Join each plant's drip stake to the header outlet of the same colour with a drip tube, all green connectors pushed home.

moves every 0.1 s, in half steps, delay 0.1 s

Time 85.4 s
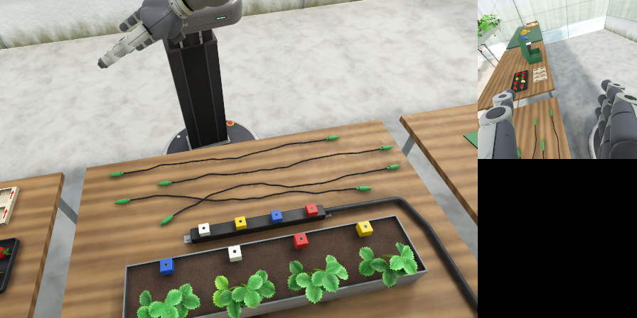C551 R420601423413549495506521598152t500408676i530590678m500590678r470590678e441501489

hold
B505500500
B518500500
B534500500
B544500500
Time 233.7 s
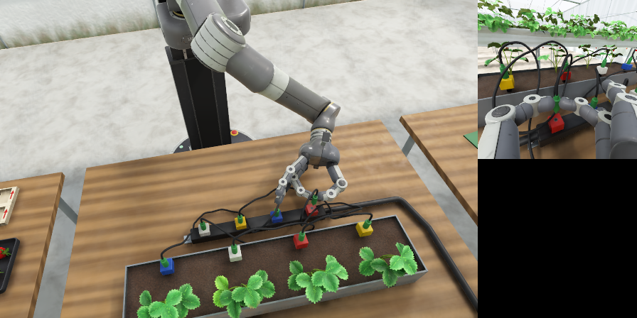C551 R538675355478518404402500522006t500484658i530592678m500512661r470592677e481596412

R498516501
R500514500
R500512500
R500512500
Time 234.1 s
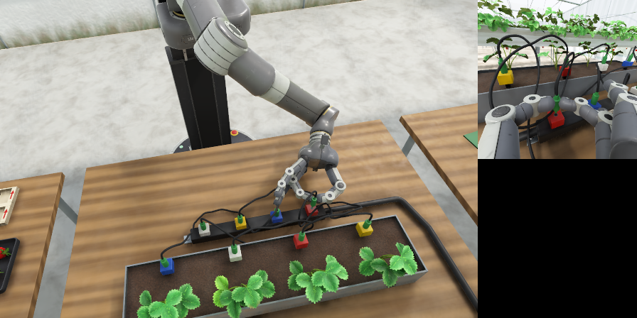C551 R538679355478518404402500522006t500484658i530594677m500512661r470594677e482599412

R500512500
R500512500
R500510503
R500510503500500500500t500512493i500501500m500481488
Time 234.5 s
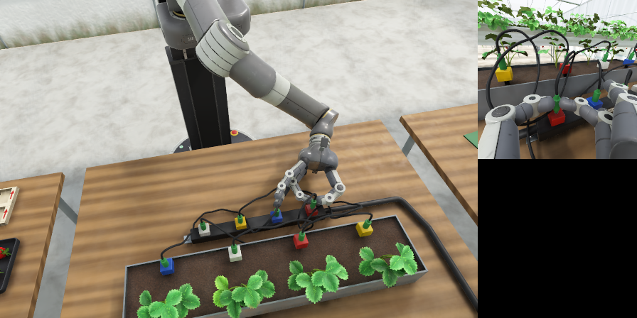C551 R538681355478517404402500522006t500484658i530594677m500512661r470594677e483600413

Rt500513492m500478486
Rt500515491m500476484
Rt500517489m500473481
Rt500519487m500470478
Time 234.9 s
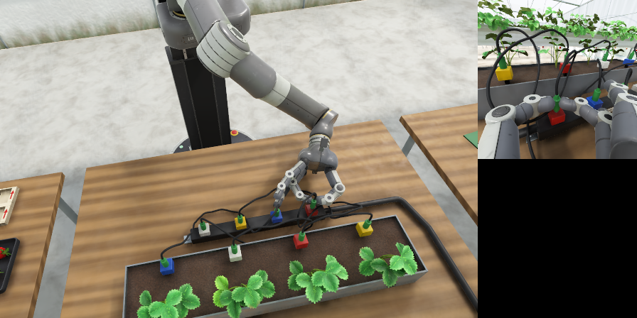C551 R538681356478517404402500522006t500484658i530595676m500513661r470594677e484601413

R500504500t500520487m500468476
hold
hold
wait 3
R499508498e492510499
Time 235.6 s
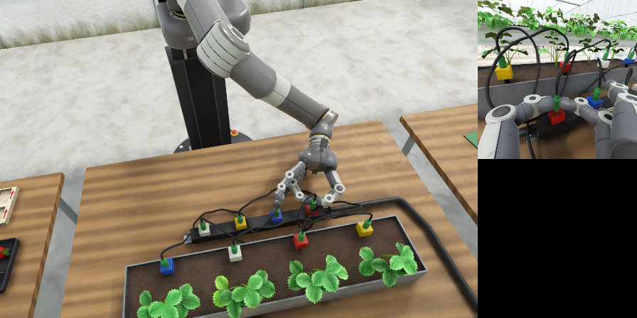C551 R539682356478517404402500522005t500484658i530595676m500513661r470594677e484601413

R499512498e498512501
R497516500e498510501
R498520501e498512501
R497522503e501512502
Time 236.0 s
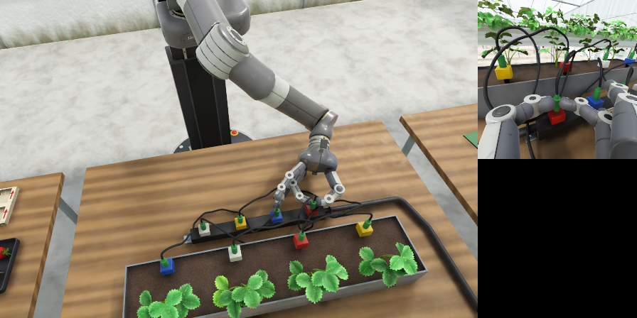C551 R538682355478517404402500522005t500484658i530595676m500513661r470594677e483602413

R497526503
R497530503
R497532503
R498524504
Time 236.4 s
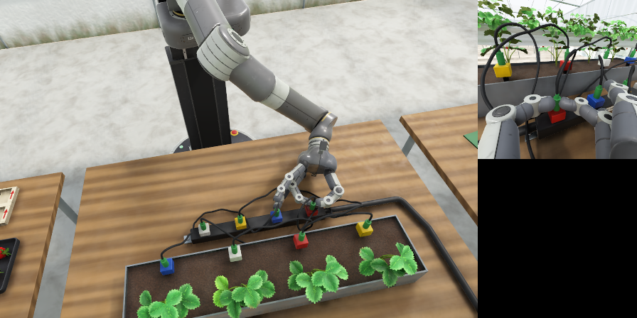C551 R538684355478516404402500522005t500484658i530595676m500513661r470594677e483603413

hold
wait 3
R497518503
R498512501
R498504501
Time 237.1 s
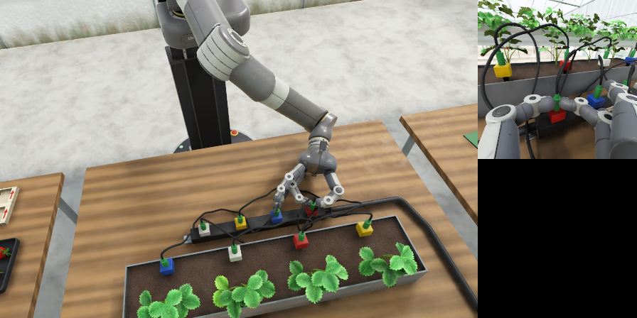C551 R538684355478516404402500522005t500484658i530595676m500513661r470594677e483603413

R500498500
hold
Rt500519488i500499500m500469478
Rt500516490i500496501m500474482r500497501
Rt500513493i500494502m500478487r500494502
Rt500511494m500481489r500495502
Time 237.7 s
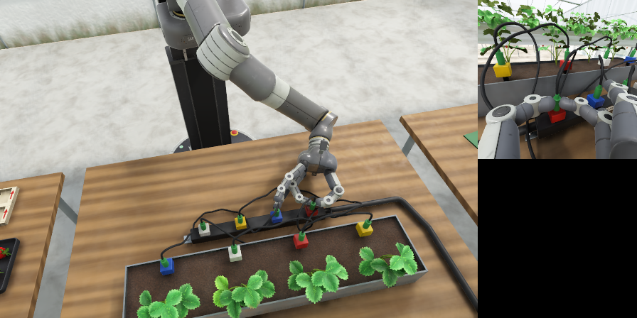C551 R538684355478517404402500522005t500484658i530593677m500513661r470594677e483602413

R498502501t500508496i500507497m500486492r500506497
R498504501t500502498i500521490m500496496r500521490
Rt500493501i500530483m500508499r500531481
R498504501502500499500t500492501i500519488m500510499
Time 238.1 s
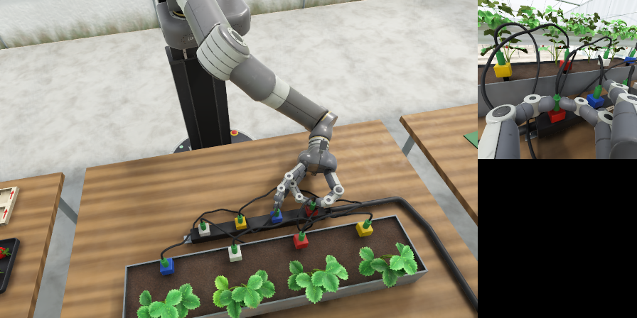C551 R538684355478517404402500522006t500484658i530598675m500513661r470598675e483603413

Rt500491500i500515489m500510500r500515488
R500500500t500496499i500509493m500504500r500507495
hold
R501500504m500499500r500501499
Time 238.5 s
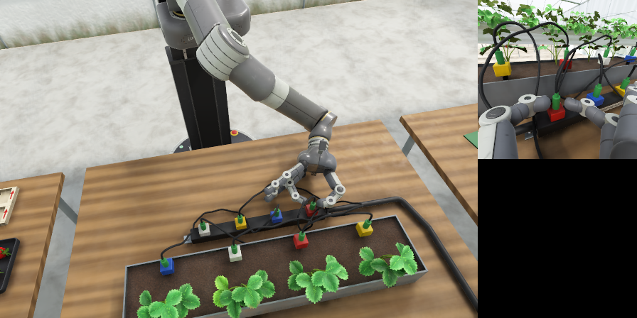C551 R538684356478518404402500522024t500476658i530623659m500522660r470623658e483603413

R504496517
R507492536r500501499
R512478551r500503497
R514460559503500500500t500501500r500503497e506486500
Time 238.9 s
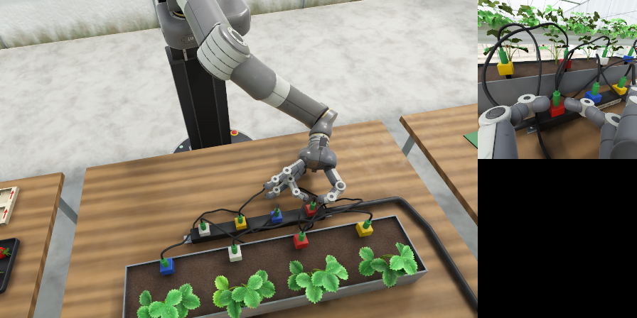C551 R539683360479518404402500522023t500476657i530625657m500522660r470621661e484602413

R513440552513500497500r500504496e485458492
R508426540525502495500r500503497
R505418530530502492500r500503497
R504416520530502492500e444432487
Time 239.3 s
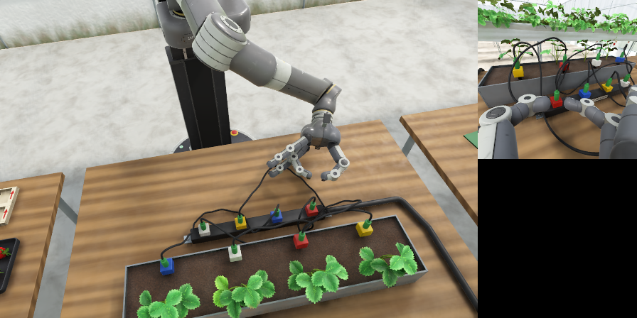C551 R542672371479528406402500522022t500476657i530625657m500522660r470620661e481593412

R503426513525500495500r500504496e451448492
R501444507519500497500e465462496
R503470503r500509491
Rr500510490
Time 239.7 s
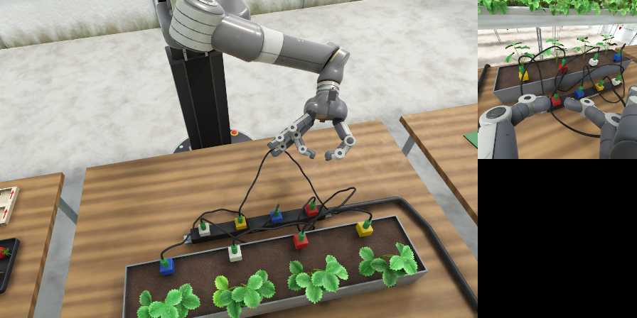C551 R543656375481546413402500521022t500476658i530625657m500522660r470618663e470581410

R500500500r500511489
R500498500r500508491
Rr500508490
Rr500508490
